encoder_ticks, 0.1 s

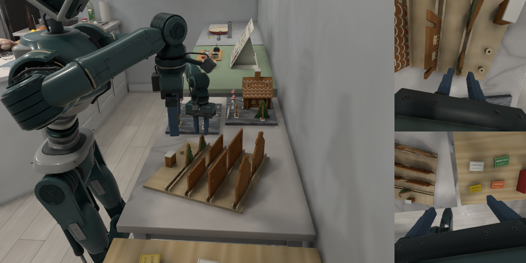R joints 122 69 -100 104 -74 107 -144, 401 -359 385, 0 0 -100, 0 -100 0, 110. L joints 88 30 -111 94 -93 69 -51, 467 123 105, 1 0 -100, -90 44 -1, 30. Torso joints 482. Base. Camera 455 -1082 722, 0 89 -46, 100 -2 -4
3439,2838,909,3235,1208,3262,412,110,3054,2386,790,3113,986,2830,1468,30,482,0,0,2048

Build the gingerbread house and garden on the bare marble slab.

3439,2838,909,3234,1208,3262,412,110,3041,2382,786,3104,978,2820,1466,30,482,0,0,2048
